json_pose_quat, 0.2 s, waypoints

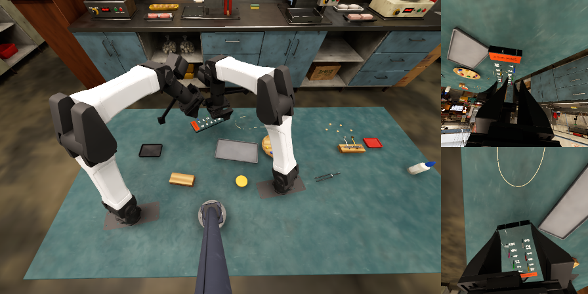R 426 -133 914, -1 4 -100, -95 -32 0, 60. L 400 11 963, 17 -54 -82, 96 27 3, 24. Camera -92 -13 1451, 53 -10 -84, -19 -98 0
{"right": {"position": [0.426, -0.133, 0.914], "rotation": [0.013, -0.811, 0.584, 0.014], "gripper": 0.060}, "left": {"position": [0.400, 0.011, 0.963], "rotation": [0.244, 0.582, 0.757, -0.169], "gripper": 0.024}}

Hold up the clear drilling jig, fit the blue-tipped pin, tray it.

{"right": {"gripper": 0.050}, "left": {"position": [0.402, 0.007, 0.961], "rotation": [0.244, 0.583, 0.756, -0.169]}}
